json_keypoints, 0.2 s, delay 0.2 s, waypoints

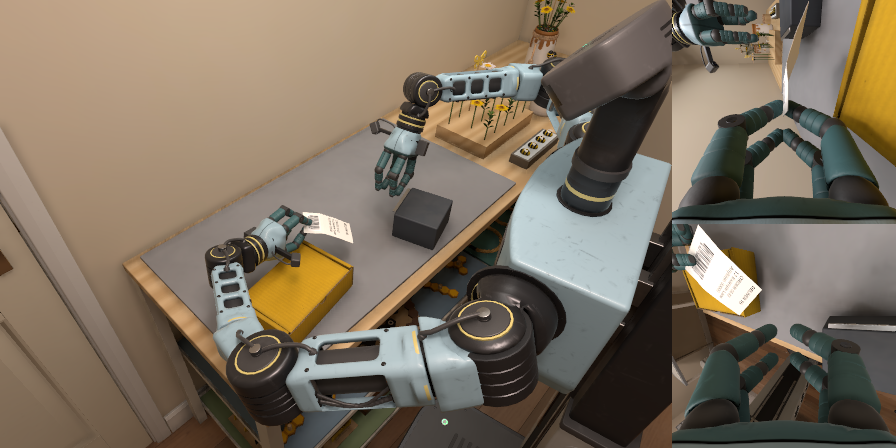R 427 -175 177, 1 47 -88, -3 -88 -47, 12, tips 18 -14 131, 19 14 131, -19 14 131, -19 -14 131. L 543 4 146, -1 -97 -22, 1 22 -97, 0, tips 19 4 129, 19 -6 130, -19 -5 130, -19 4 130. Base. Camera 53 577 846, 41 -60 -69, -82 -57 0
{"right": {"points": [425.4, -232.1, 283.1, 427.1, -161.0, 185.0, 426.2, -189.5, 169.7], "thumb": [18.4, -14.5, 130.8], "index": [18.6, 14.1, 130.5], "middle": [-18.6, 14.4, 131.3], "ring": [-18.6, -14.4, 130.9]}, "left": {"points": [544.5, 121.3, 172.5, 542.9, 6.6, 135.9, 542.7, 2.1, 155.4], "thumb": [18.8, 3.6, 129.5], "index": [18.6, -5.7, 130.2], "middle": [-18.6, -5.4, 130.1], "ring": [-18.6, 3.6, 130.4]}, "base": [0.0, 0.0, 0.000]}

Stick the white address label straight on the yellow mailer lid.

{"right": {"points": [440.3, -171.6, 280.1, 443.2, -100.7, 181.9, 442.0, -129.6, 166.5], "thumb": [18.4, -14.4, 130.9], "index": [18.6, 14.4, 130.7], "middle": [-18.6, 14.7, 131.1], "ring": [-18.6, -14.8, 131.0]}, "left": {"points": [468.6, 176.3, 180.9, 512.3, 71.9, 139.7, 513.5, 66.7, 159.0], "thumb": [18.3, -23.2, 109.6], "index": [18.6, 34.1, 94.3], "middle": [-18.6, 33.6, 94.8], "ring": [-18.6, -36.5, 93.0]}, "base": [0.0, 0.1, 0.001]}
